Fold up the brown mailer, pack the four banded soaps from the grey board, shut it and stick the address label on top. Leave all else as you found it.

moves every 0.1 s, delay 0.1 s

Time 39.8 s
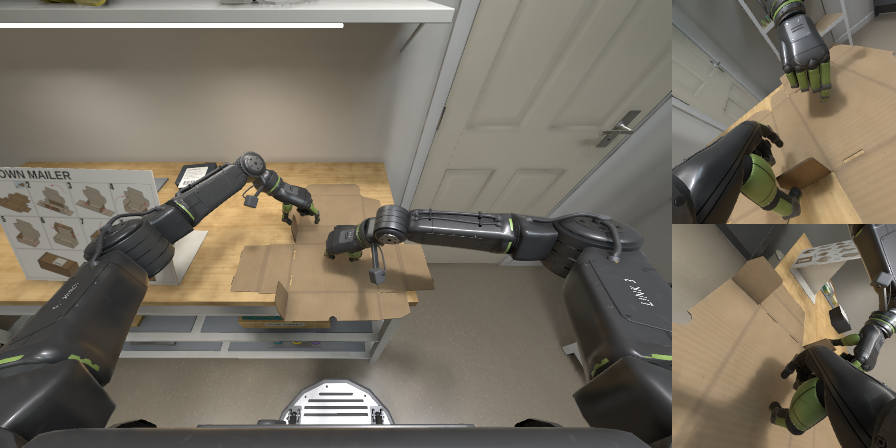C549 R504630336505597524401501516014t516527620i516568625m506544571r490541563l479540557e596569299 L473627366505600499400505497046t515494621i515411624m506456574r490459566l478461560e416576302 E500548

R515491488499505505500t498478498i498520491m500500504r500500504l500499503 L499482489t502501501
Rt499482489i499516484 Lt501500500
hold
Rt500508496i501494500m500500499r500500499l500500499 L500500501500500500500t499501500
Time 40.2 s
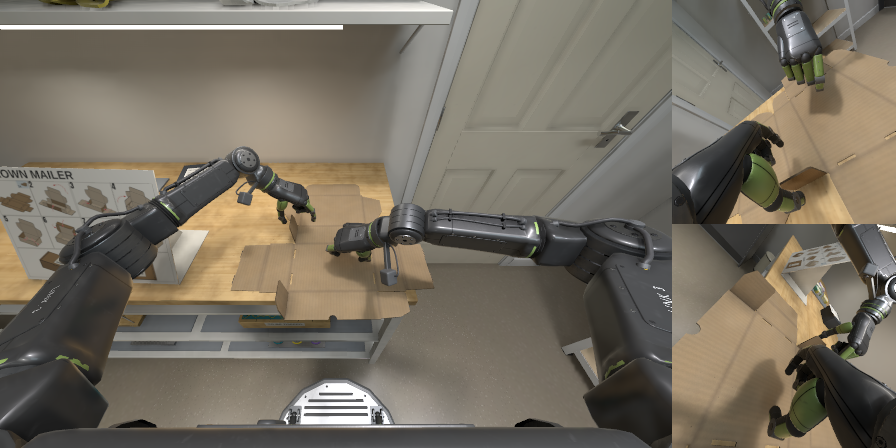C548 R508626334502597523402497521031t516515613i516578611m506544574r490540566l479539559e603568296 L472622364503600501400503495049t516497624i515409625m506456574r490459566l478461560e410574301 E500548

Rt499499498i499502500m500500499r500500499l501500500
Rt499503499i500496497l500501500
Rt500510497i502489492m500500498r500500498l500501498
Rt501519495i503482491m500500497r500500497
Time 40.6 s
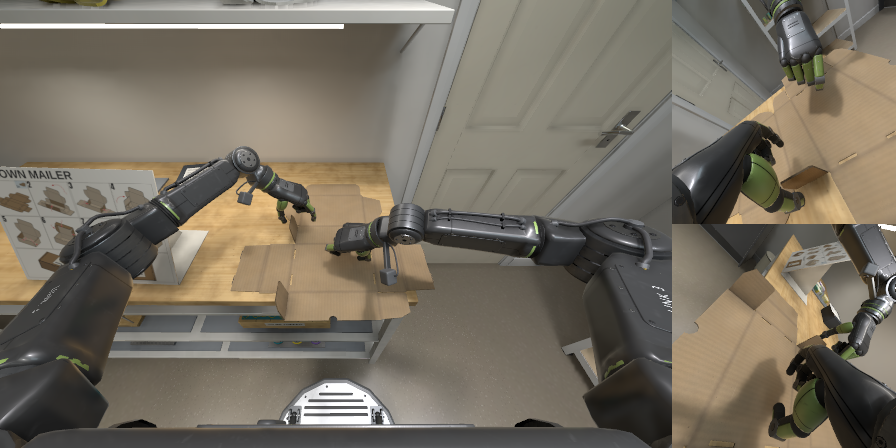C549 R508626334502597523402497521026t515518609i516575608m506544573r490540565l479539559e603568296 L472622364503600501400503495050t515497624i515409625m506456574r490459566l478461560e411574300 E500548

R503499497500501501500t500496499i499505501m500500502r500500501l500499501 L502497496501500500500
R512500491501504505500t500489500m500500502 L507491487503498501500
R520500485501507510500l500500502 L511486477505497501500
R524500482502508511500m500500501 L514483472505496501500
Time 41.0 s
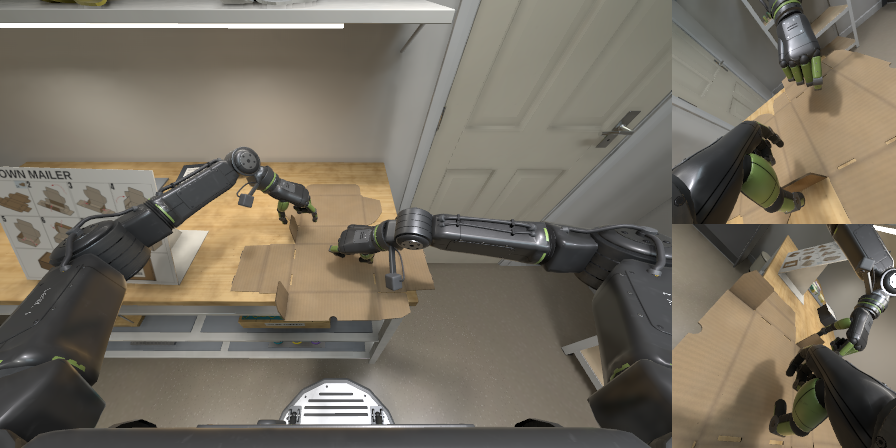C549 R512626331498597524403492525025t516519607i516575608m506544573r490540565l478539559e606568293 L474620361502600504400502493050t515497624i515409625m506456574r490459566l478461560e408574299 E500548

R526500481502509511500 L516485471506496502500
R530499480500510512500 L519491468507495502500
R534499478499511513500 L522499465508495502500
R535500478500512513500 L524510466508496502500
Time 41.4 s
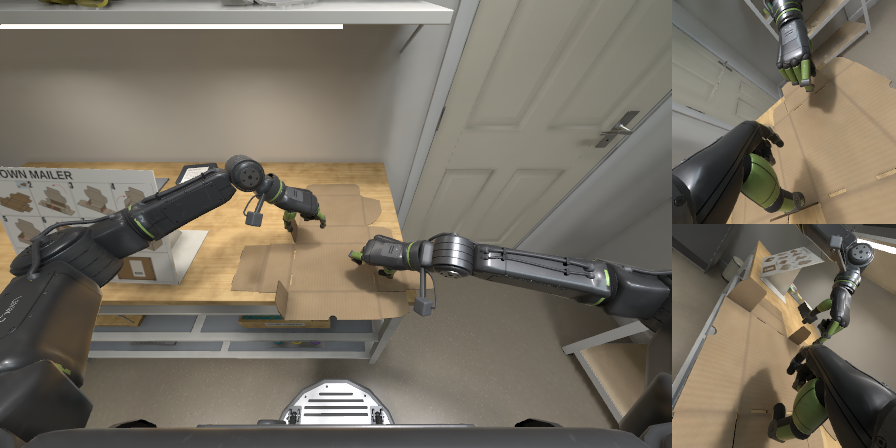C548 R523626324484595526411475538029t516517607i516577608m506544574r490540566l478539559e619572277 L481616349499599514401501486050t515497624i515409625m506456574r490459566l478461560e400572295 E500548

R535500478500512513500 L522520470507497501500
R534500479500511513500 L519528477506497501500e503514497
R530500480500509512500 L514530484504498500500
R519502483500505508500 L507523491502499500500
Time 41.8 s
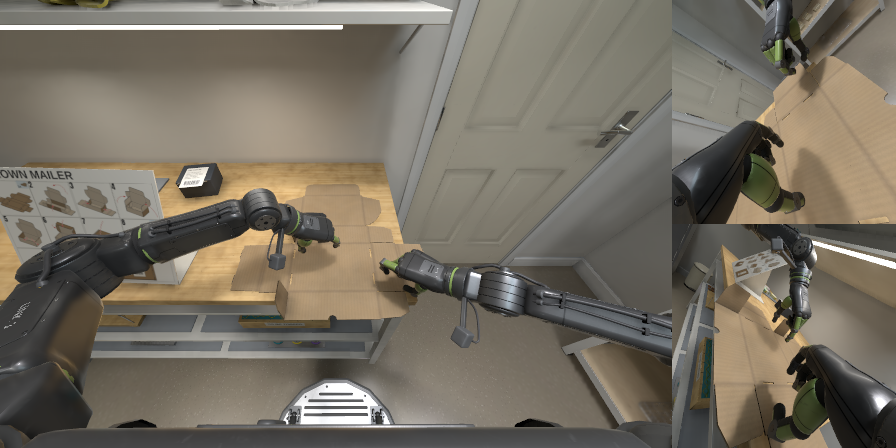C548 R537626316471591530425459552029t516517607i516577608m506544574r490540566l478539559e630568254 L489625338495597524402500482050t515497624i515409625m506456574r490459566l478461560e399577293 E500548

R508503486500502505500 L501515496
R502503489501500504500 L499511499
R503503489501500503500 L500510499501500500500
R503503488501500503500 L500509498
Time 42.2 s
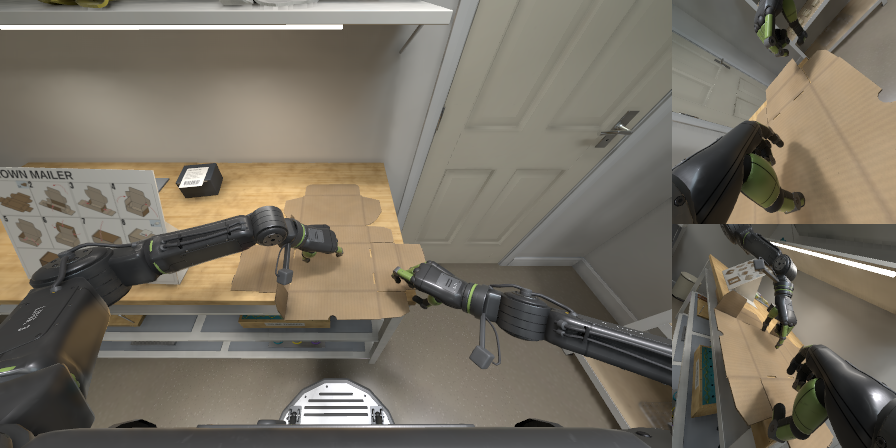C548 R541627310464588531430452554029t516517607i516577608m506544574r490540566l478539559e633567243 L491632337495597525402500481050t515497624i515409625m506456574r490459566l478461560e401581292 E500548

R502504487501500504500 L500509497
R500507483502498504500 L500506498
R498510479502496504500
R496511477503495504500
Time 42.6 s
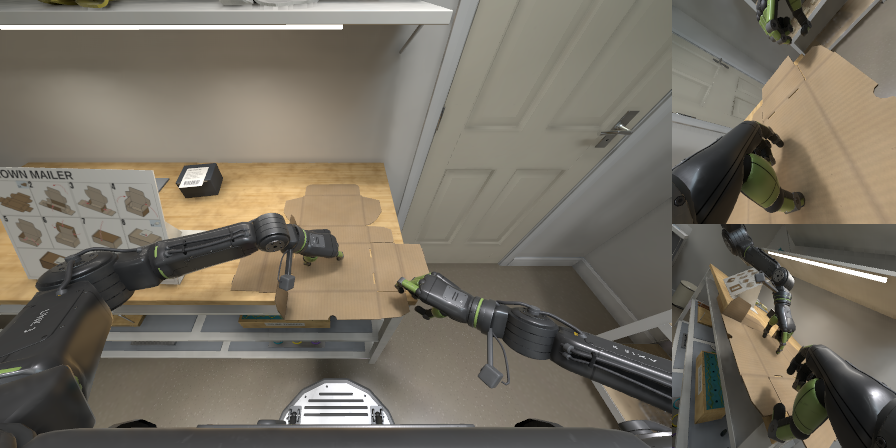C548 R542629304458585532432447551029t516517607i516577608m506544574r490540566l478539559e633570235 L491635337495597526402500481050t515497624i515409625m506456574r490459566l478461560e401583291 E500548

R496510479503495504500
R497506486502497503500
hold
hold
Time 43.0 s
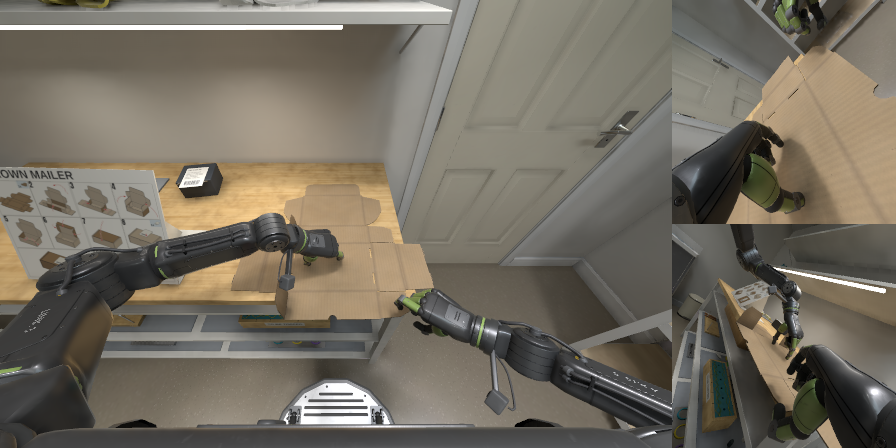C548 R541633298452582533433442546029t516517607i516577608m506544574r490540566l478539559e631575227 L491635337495597526402500481050t515497624i515409625m506456574r490459566l478461560e401583291 E500548

hold
hold
hold
L498498498
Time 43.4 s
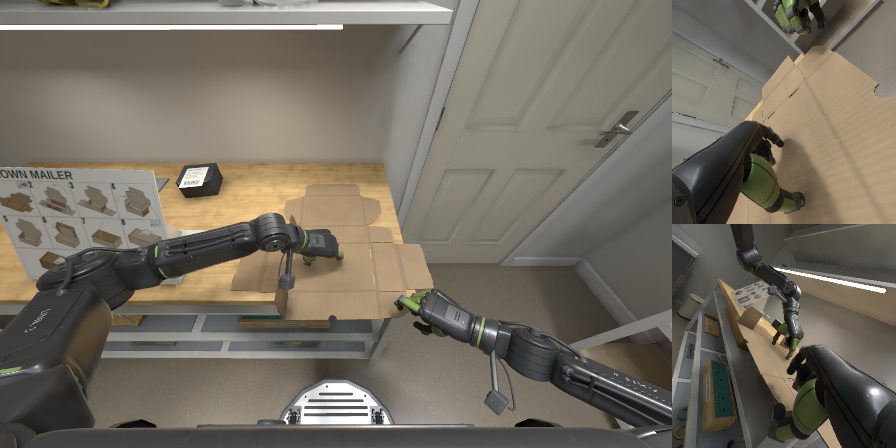C548 R541633297452582532432442546029t516517607i516577608m506544574r490540566l478539559e631575226 L491635337495597526402500481050t515497624i515409625m506456574r490459566l478461560e401583291 E500548

R498499499
R497499499 L498498498
hold
hold
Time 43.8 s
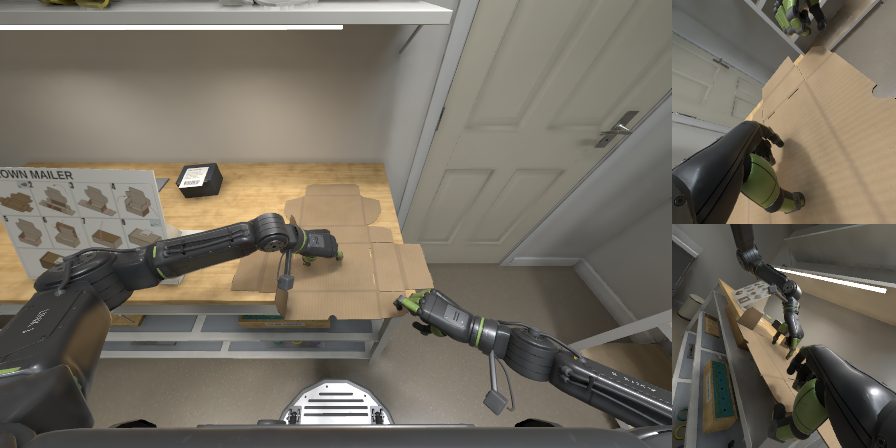C548 R541633297452582532432442546029t516517607i516577608m506544574r490540566l478539559e631575227 L491635336495597526402500481050t515497624i515409625m506456574r490459566l478461560e401583291 E500548

hold
L499501499
L499504499
L499506499
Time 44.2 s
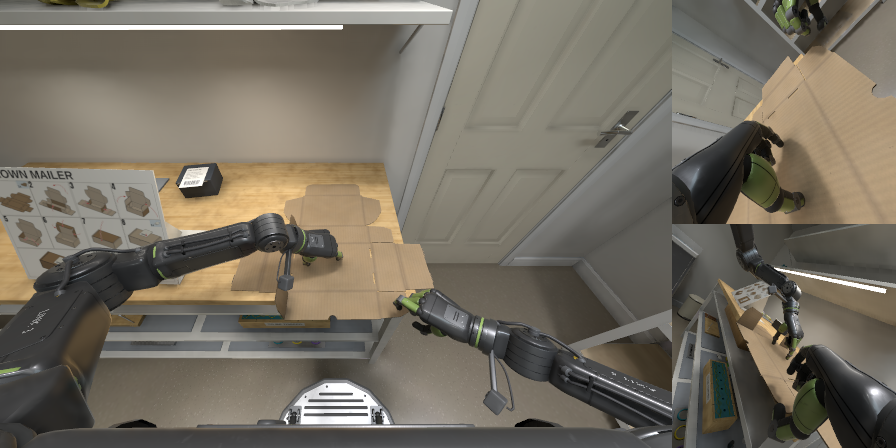C548 R541633297452582532432442546029t516517607i516577608m506544574r490540566l478539559e631575227 L490636336495597526402500481050t515497624i515409625m506456574r490459566l478461560e401583291 E500548

L499508499t500499500
L498510499
L497513500
L497513500t502497501
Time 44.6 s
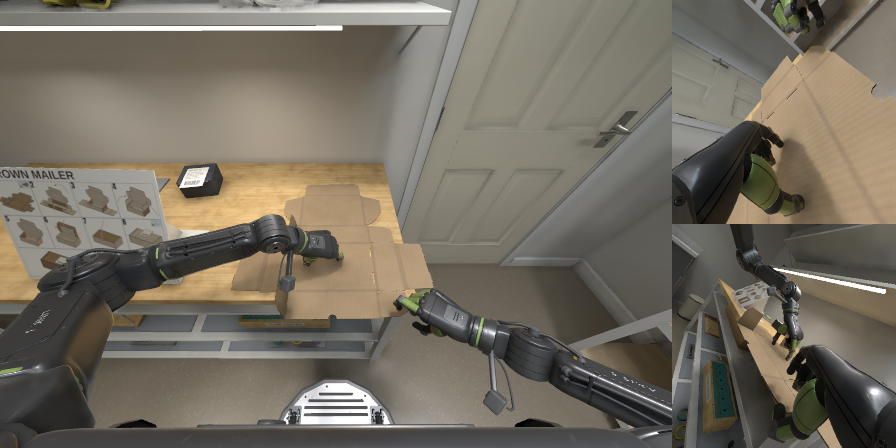C548 R540633298452582533432442546029t516517607i516577608m506544574r490540566l478539559e631575228 L491636337495596526402500481052t513500624i514410625m506456574r490459566l478461560e401584292 E500548

Lt503496501
Lt504495501i502499500
L496513501t504494501i502499501
hold
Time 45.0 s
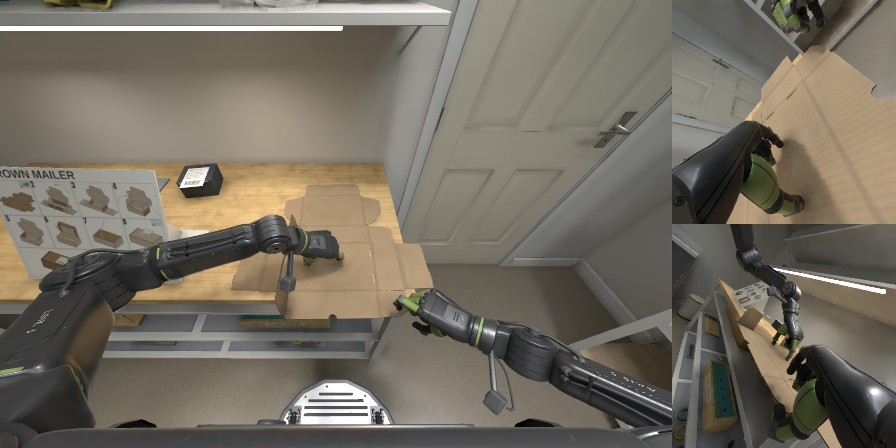C548 R541633298452582533432442546029t516517607i516577608m506544574r490540566l478539559e631575228 L491636337495596527402500481052t513500624i514410625m506456574r490459566l478461560e401584292 E500548

R496507504 L496515500t504493501i502498501
R489519508 L496516500t505493501
R485520517 L497517500t505492501
R485512526
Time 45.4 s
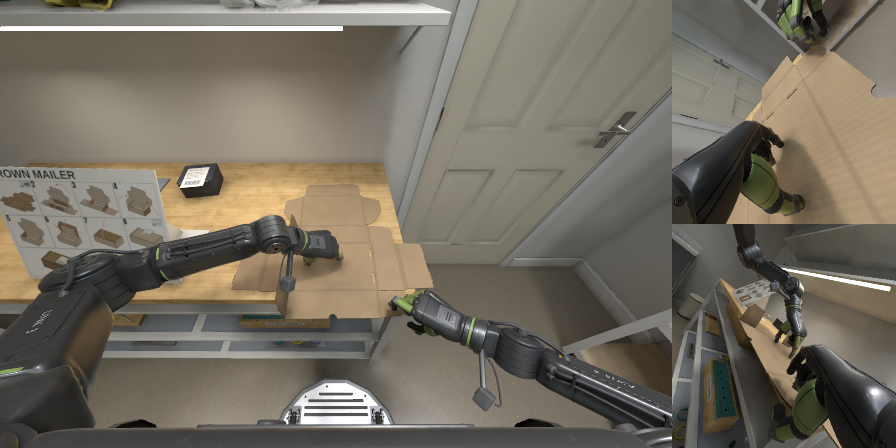C548 R537638300452582533432442546029t516517607i516577608m506544574r490540566l478539559e629580230 L491636337495596527402500481052t513500624i514410626m506456574r490459566l478461560e401584292 E500548

R489500525 Lt506491502i503498500
R495489517
R497481508 Lt507490502
R495476503 L496518500t503492500i501502500r500500499l500500499
